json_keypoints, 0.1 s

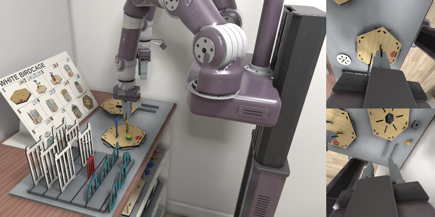R 398 -218 209, 1 0 -100, 50 -87 0, 40. L 396 -34 101, -1 0 -100, -100 1 1, 3. Base. Camera 29 847 625, 22 -86 -46, -96 -27 4
{"right": {"points": [396.8, -217.7, 329.3, 382.6, -191.6, 209.2, 412.5, -243.7, 209.4]}, "left": {"points": [397.0, -33.3, 221.3, 384.4, -33.8, 101.4, 407.6, -33.9, 101.2]}, "base": [0.0, 0.0, 0.000]}

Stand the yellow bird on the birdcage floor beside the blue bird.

{"right": {"points": [397.0, -217.7, 329.1, 382.8, -191.7, 209.0, 412.7, -243.8, 209.2]}, "left": {"points": [396.9, -33.0, 218.0, 385.6, -33.7, 98.1, 406.1, -33.9, 97.9]}}
